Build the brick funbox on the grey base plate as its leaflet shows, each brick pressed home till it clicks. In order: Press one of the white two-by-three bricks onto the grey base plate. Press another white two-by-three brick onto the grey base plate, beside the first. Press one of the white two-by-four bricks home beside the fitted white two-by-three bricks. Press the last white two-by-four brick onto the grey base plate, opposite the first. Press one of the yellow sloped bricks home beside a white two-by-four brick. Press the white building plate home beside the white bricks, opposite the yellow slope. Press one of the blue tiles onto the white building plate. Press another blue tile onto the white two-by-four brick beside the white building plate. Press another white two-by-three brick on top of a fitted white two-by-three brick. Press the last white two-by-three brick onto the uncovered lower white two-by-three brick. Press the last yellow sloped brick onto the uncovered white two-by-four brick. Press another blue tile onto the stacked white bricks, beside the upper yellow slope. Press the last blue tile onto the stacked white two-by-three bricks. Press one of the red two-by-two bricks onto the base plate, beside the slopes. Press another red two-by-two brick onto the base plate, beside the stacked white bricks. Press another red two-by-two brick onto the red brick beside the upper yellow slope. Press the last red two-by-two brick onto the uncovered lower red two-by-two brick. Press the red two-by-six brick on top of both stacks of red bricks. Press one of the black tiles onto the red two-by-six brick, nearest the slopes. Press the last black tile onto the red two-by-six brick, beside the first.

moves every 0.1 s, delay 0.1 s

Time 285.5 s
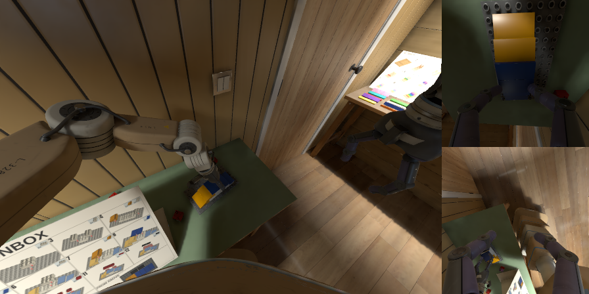C548 R575570297500600500517500402067t500458646i500541646e616492262 L491639328520597517435500576044t500530646i500469646e429546305 E500548

hold
L499499498t500492498i500512498
Lt500500499i500503499
L499498499t500508500i500493500
L499497499t500511500i500490500
L499493499t500511501i500489501
L499490499t500506500
L499487499t500502500i500497500
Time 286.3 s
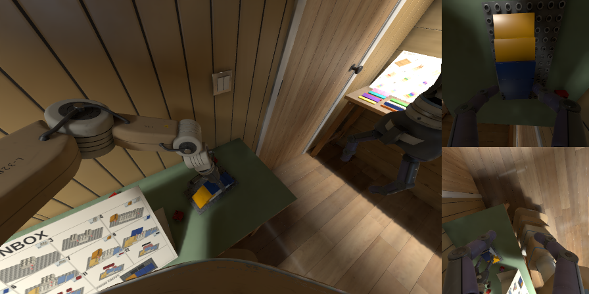C548 R575570297500600500517500402067t500458646i500541646e616492262 L490637328520597517435500576064t500541646i500460647e429545305 E500548

L497487500e498489501
L482491500500497500500
L464496502500492500500
L449499502500485500500
L439500503500478500500
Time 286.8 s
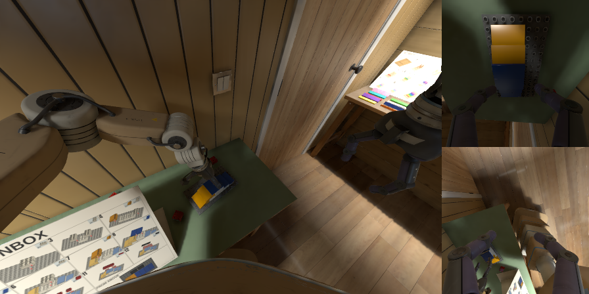C548 R574570297500600500517500402067t500458646i500541646e615492262 L480633329518597519428500570066t500542646i500459646e416542305 E500548

L437500502500473500500e454500491
L435499501500468500500e459497489
L436499499500463500500
L436499497499460500500
L436499495499459500500
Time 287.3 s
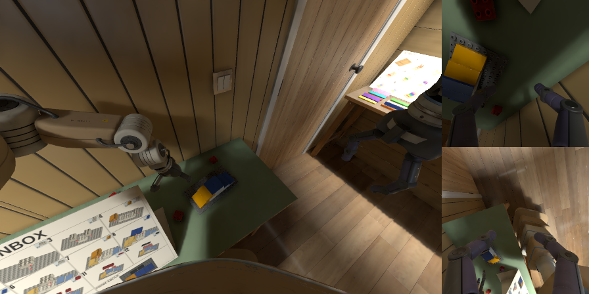C548 R575569297500600500517500401067t500458646i500541646e616492261 L445632330505596526402500518066t500542646i500459646e394540298 E500548

L437500492500458501500
L437500488500457501500e472498483
L439500487500460501500e473496482
L438500484500462500500
L438501482499464500500
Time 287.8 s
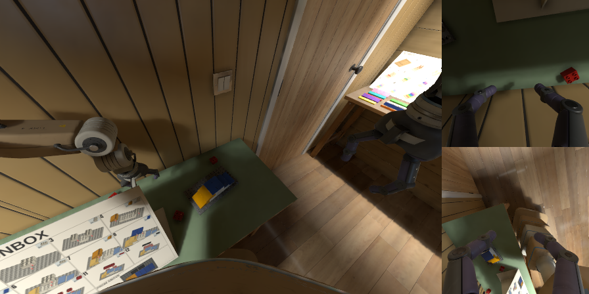C548 R575570297500600500517500402067t500458646i500541646e616492262 L411634324486597522417501444066t500542646i500459646e377541287 E500548

L441504482499470501500
L444508483500475501500
L461512487500483501500
L476513492500489501500
L490508497
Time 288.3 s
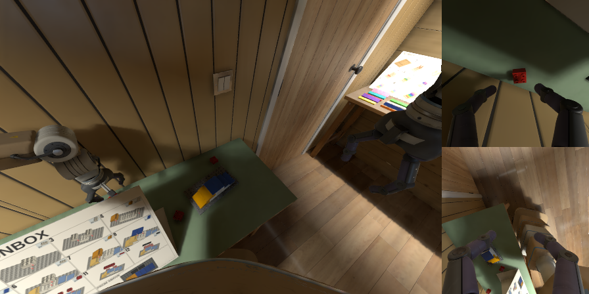C548 R575569297500600500517500401067t500458646i500541646e616492262 L384639316478597512451500413066t500542646i500459646e367543276 E500548

hold
hold
hold
hold
hold
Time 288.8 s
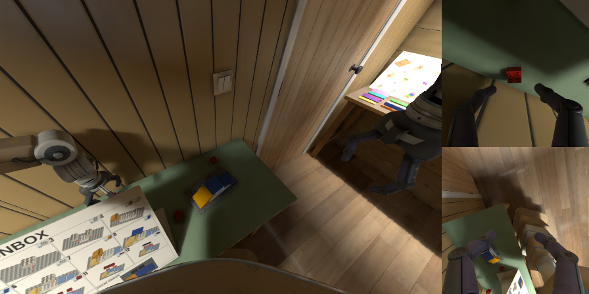C548 R575569297500600500517500402067t500458646i500541646e616492262 L382640316477597512453500412066t500542646i500459646e367544275 E500548

hold
L502498500
hold
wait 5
L501505499500499499500t500495500i500505500
L501512498
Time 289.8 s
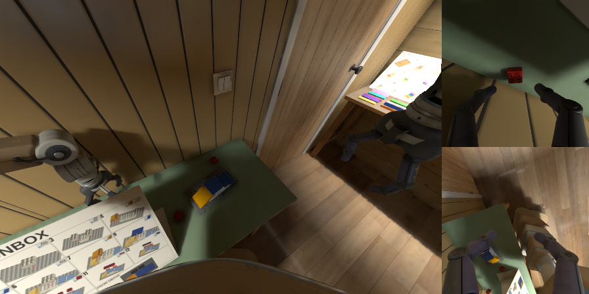C548 R575569297500600500517500402067t500458646i500541646e616492262 L382640316477597512453500412066t500542646i500459646e367544276 E500548

L501515498t500495500i500505500
L501515499t500495500i500505500e504504505
L501511500t500495500i500505500e503503504
L500506499t500495500i500505500
Lt500495500i500505500
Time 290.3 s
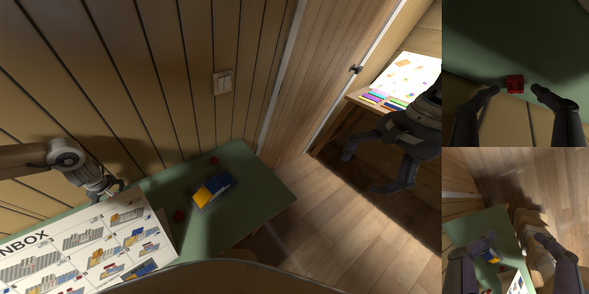C548 R575569297500600500517500401067t500458646i500541646e616492262 L383648316477597512454500411052t500534646i500465647e369547277 E500548

L500499499501500500500t500495500i500505500
Lt500495500i500505500
Lt500495500i500505500
Lt500495500i500505500
Lt500495500i500505500
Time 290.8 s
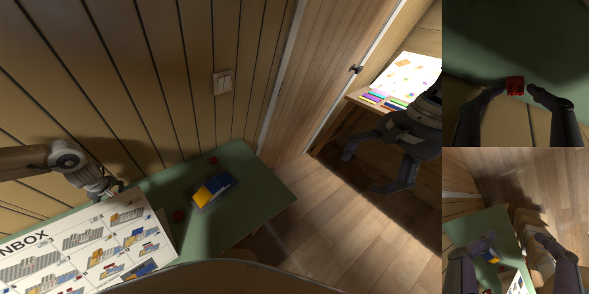C548 R575569297500600500517500402067t500458646i500541646e616492262 L383648316478597512454501411037t500526646i500473647e369547277 E500548

Lt500495500i500505500
Lt500495500i500505500
Lt500499500i500501500
Lt500491497i500514496
L500499499t500482493i500527489
Lt500475488i500536482
L500496499t500476489
L500492499t500475489i500535483
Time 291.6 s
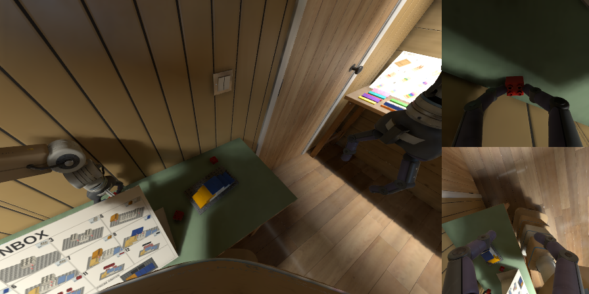C548 R575569297500600500517500402067t500458646i500541646e616492262 L383648316478597512454500411025t500520645i500478646e369547277 E500548

L500487499t500476489
L500481498i500536482
L507477501
L519476506500501500500
L534479512499503500500e521490526
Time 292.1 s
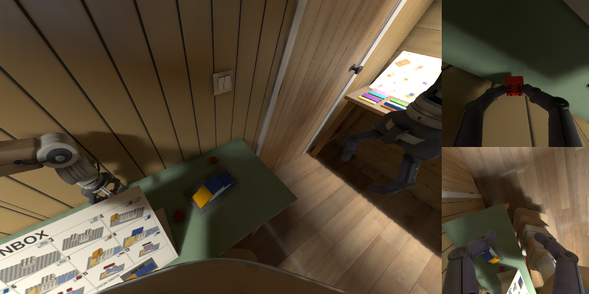C548 R575569297500600500517500402067t500458646i500541646e616492262 L385640317478597513454501411025t500520645i500478646e369543278 E500548

L548486517499505500500e535488538
L557491520500506501500e544487542
L560494520500507501500e549491539
L560496517500508500500e550498532
L562497513500509499500e552498527
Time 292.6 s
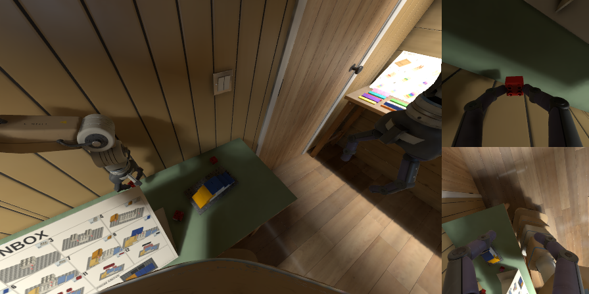C548 R575570297500600500517500402067t500458646i500541646e616492262 L412634327478597514444500417025t500520645i500478646e391538297 E500548

L564498509500509499500e557494524
L563497507500509500500
L561497503501509500500
L562497500501508499500
L561497497500507499500e557499504
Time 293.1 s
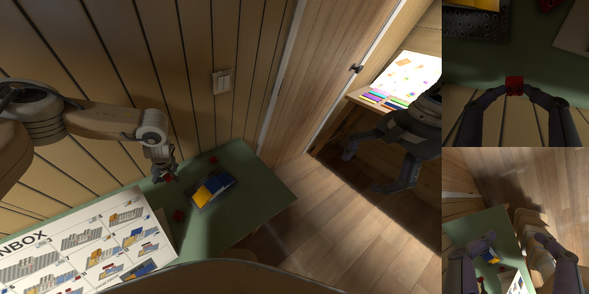C548 R575569297500600500517500401067t500458646i500541646e616492261 L446633331481597518431500427025t500520645i500478646e420537305 E500548

L560497496500507499500e558494499
L551497496501506499500e548498496
L538498496
L522499497500502500500
hold
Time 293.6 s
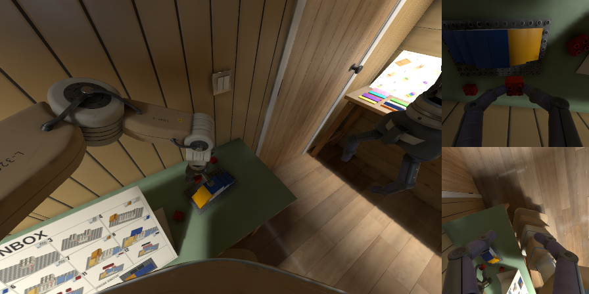C548 R574569297500600500517500402067t500458646i500541646e615492262 L473633330483597520425500434025t500520645i500478646e442537304 E500548

L500499499
hold
hold
hold
hold
L498498499
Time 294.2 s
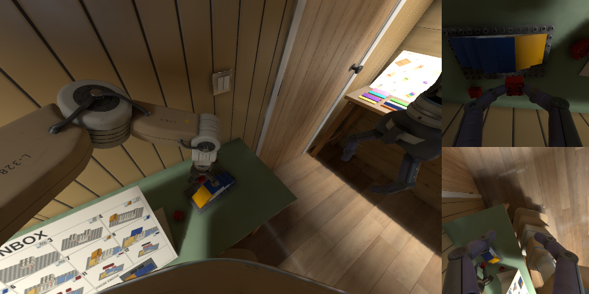C548 R575569297500600500517500401067t500458646i500541646e615492262 L474633330483597520424500435025t500520645i500478646e443537303 E500548

hold
L498499499
hold
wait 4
L498505498
L498512497
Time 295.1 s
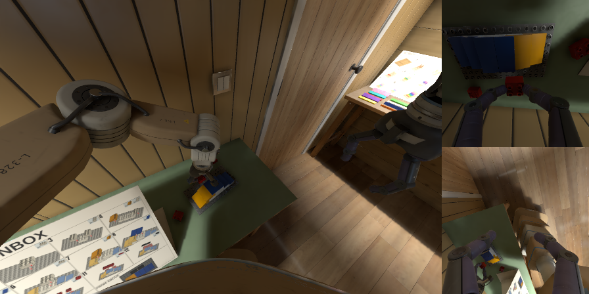C548 R575569297500600500517500402067t500458646i500541646e615492262 L474634330483597520424500435025t500520645i500478646e443538304 E500548

L499515497
L500515497
L499514497
L499514498
L499511499
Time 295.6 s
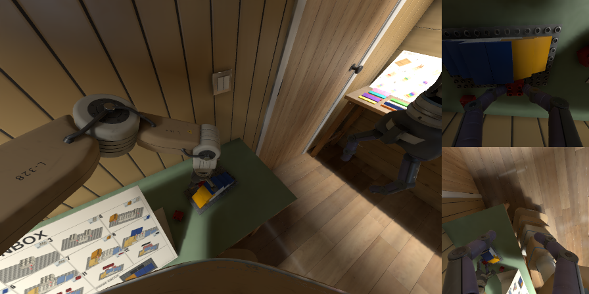C548 R575569297500600500517500402067t500458646i500541646e615492262 L474643329483597519424500435025t500520645i500478646e444544303 E500548

L499507499
L499505499
L499503499
L500501499
hold
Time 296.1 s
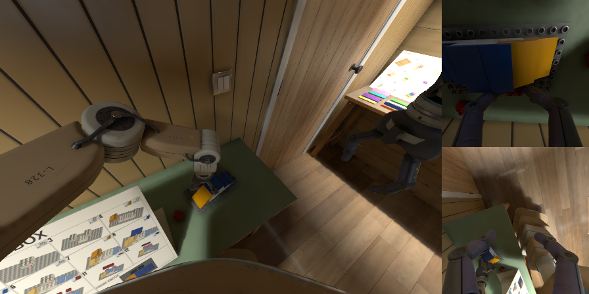C548 R575569297500600500517500402067t500458646i500541646e615492262 L474646329483597520424500435025t500520645i500478646e445547302 E500548

hold
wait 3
L498498499
hold
L498499499
L498500499
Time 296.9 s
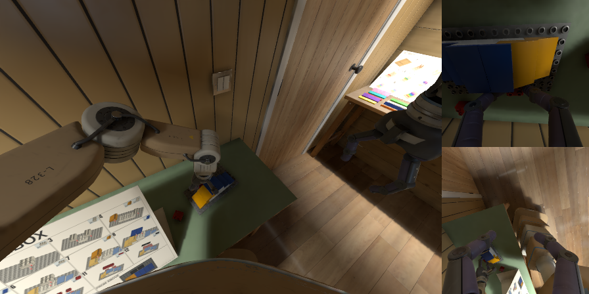C548 R575569297500600500517500401067t500458646i500541646e615492262 L474646329483597520424500435025t500520645i500478646e444546302 E500548

L498502499
L498503499
L498505499
L498507500e500511498
L498507500499500501500
